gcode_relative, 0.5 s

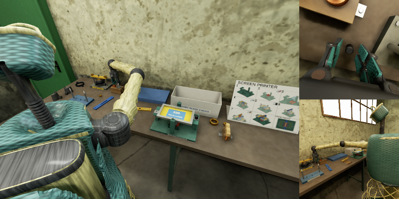R 994 -296 37, -1 0 -100, 64 76 -1, 44. Base. Camera -415 -249 762, 78 -23 -57, -31 -95 -4

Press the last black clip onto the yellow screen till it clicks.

G91 G1 X0.0 Y0.3 Z-6.1
